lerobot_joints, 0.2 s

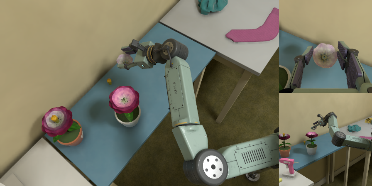R joints -66 103 75 106 122 72 -75, 873 151 218, 79 24 -56, 39 -91 16, 60. Torso joints 532. Base. Camera 411 483 942, 37 -31 -87, -73 -68 -8
{"j1.pos": -66.3, "j2.pos": 103.1, "j3.pos": 75.0, "j4.pos": 105.7, "j5.pos": 121.7, "j6.pos": 72.0, "j7.pos": -74.6, "grip.pos": 50, "t1.pos": 532.1, "forward.pos": 0.0, "left.pos": 0.0, "turn_left.pos": 0.0}

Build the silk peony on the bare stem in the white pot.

{"j1.pos": -72.1, "j2.pos": 104.7, "j3.pos": 71.2, "j4.pos": 108.2, "j5.pos": 118.5, "j6.pos": 74.5, "j7.pos": -74.0, "grip.pos": 50, "t1.pos": 532.0, "forward.pos": -0.1, "left.pos": -0.2, "turn_left.pos": 0.0}
